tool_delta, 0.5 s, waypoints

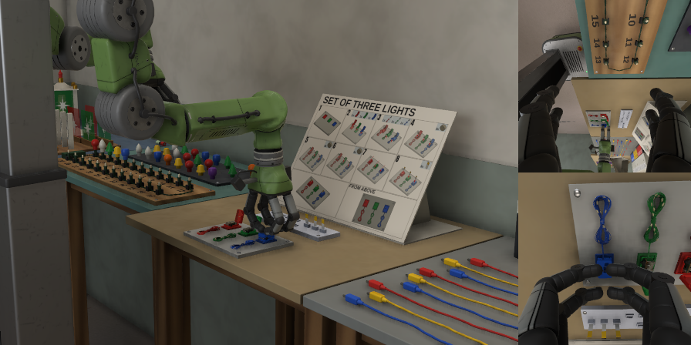R 27 467 1543, 5 100 3, -61 0 79, 3, tips 18 -10 129, 18 10 129, -18 10 131, -18 -10 131. L -264 288 1929, 21 93 -31, 82 1 57, 126, tips 18 74 147, 18 -74 147, -18 -74 147, -18 74 147. Base. Camera 489, 0 21 98, 100 0 0

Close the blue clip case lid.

R506501522500501500505t500497502i500502501m500499499r500501499 L501498500 B500500500
